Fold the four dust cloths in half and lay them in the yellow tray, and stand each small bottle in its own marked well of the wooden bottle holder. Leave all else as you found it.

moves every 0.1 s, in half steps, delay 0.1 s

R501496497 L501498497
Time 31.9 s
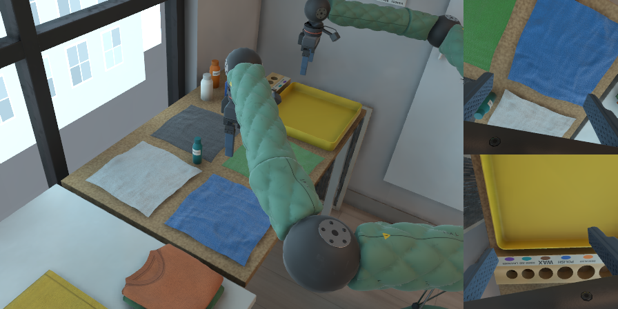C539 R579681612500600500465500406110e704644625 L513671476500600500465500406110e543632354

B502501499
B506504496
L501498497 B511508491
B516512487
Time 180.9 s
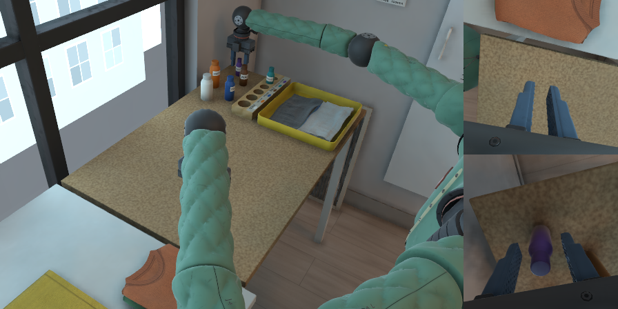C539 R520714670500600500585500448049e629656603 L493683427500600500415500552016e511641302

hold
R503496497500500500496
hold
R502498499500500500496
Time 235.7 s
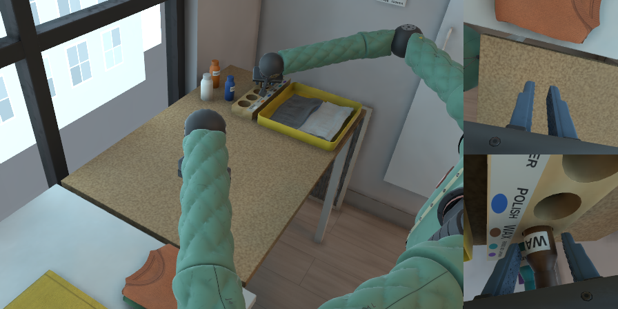C539 R545710632501571571400500502050e668651615 L493683427500600500415500552016e511641303

Le493502511
Re489504499
hold
hold
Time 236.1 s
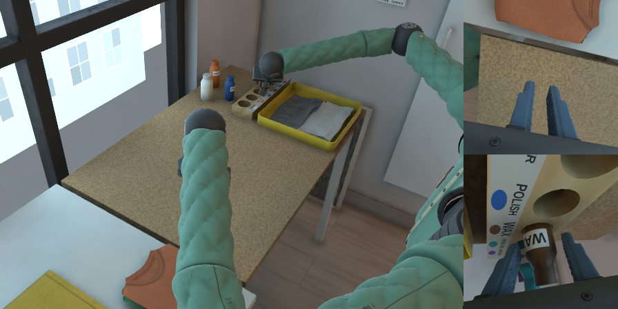C539 R545710632501571571400500502050e668649614 L493683427500600500415500552016e511640303

R500494497
R501488492
R502480483
R502476477
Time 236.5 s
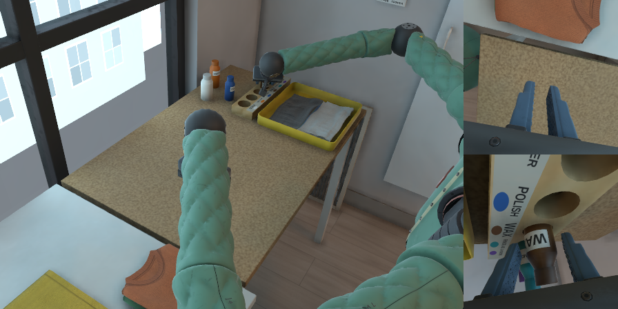C539 R545709631501571571400500502050e668650614 L493683427500600500415500552016e511640302

R501472476
R501472476
R501474476
R502476475
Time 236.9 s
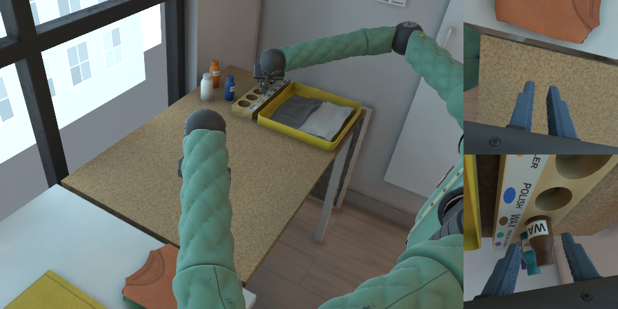C539 R545704626501571571400500502050e667648614 L493683427500600500415500552016e511640302

R502474475e485492497
R502474477e481486495
R502480483e485494497
R501486489
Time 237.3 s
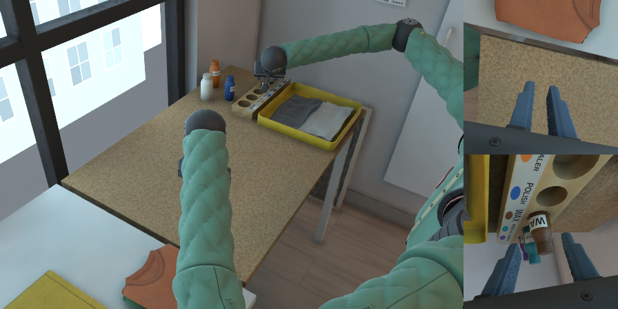C539 R545699621501571571400500502050e666645614 L493683427500600500415500552016e511641303

hold
hold
hold
hold
R502496499498502501518
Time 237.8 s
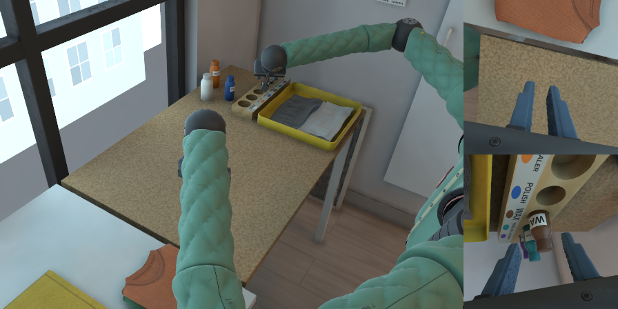C539 R545698620501571571400500502050e666645614 L493683427500600500415500552016e511641303

R499494498496502501500
R494492499493504501500
R490488498491506502500
R486486496488508505500
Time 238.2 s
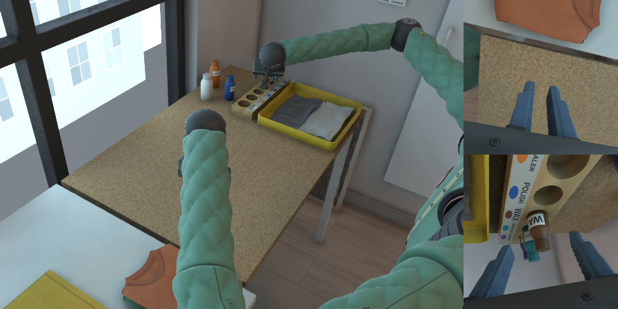C539 R543697620503573568400499505068e665645614 L493683427500600500415500552016e511641302

R483484496484510506500
R479480494481512505500
R476478494481514505500
R475478495479514507500
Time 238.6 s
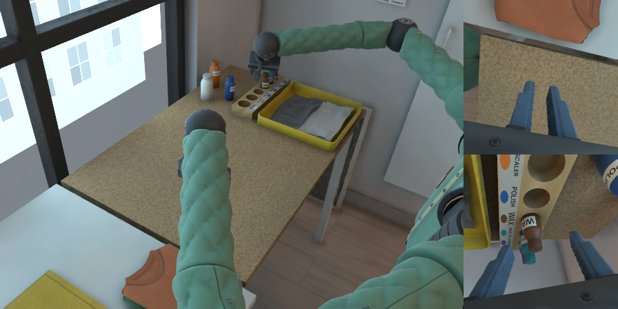C539 R539694618505581558401497513068e661645613 L493683427500600500415500552016e511641303

R478480495479512507500
R476480494480512507500e468500493
R475480495481514505500e464500491
R473484499482514507500e464506491
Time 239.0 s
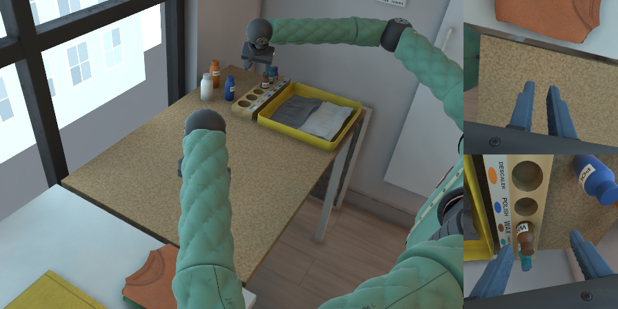C539 R533690617506590544403495524068e656645612 L493683427500600500415500552016e511640302

R470492499481512508500e464508491
R469496500480512507500
R470502501481512505500
R467506501481512505500
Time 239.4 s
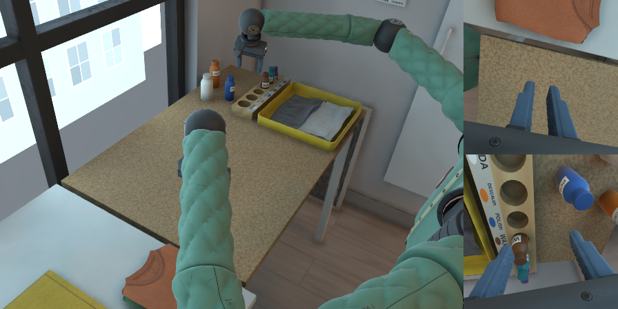C539 R526689617506595530406495534068e650645611 L493683427500600500415500552016e511641302

R466506502479514507500
R466506502479514507500
R466506502481512505500
R467506504482512507500
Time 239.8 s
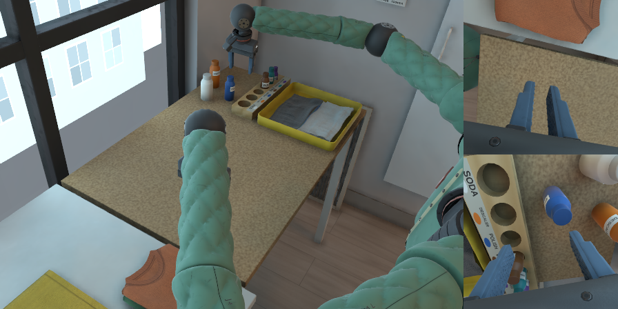C539 R518691618504599514410498544068e643648609 L493683427500600500415500552016e511641302

R470504501485510507500
R478504502487508506500
R483502501490508503500
R488500502493506501500
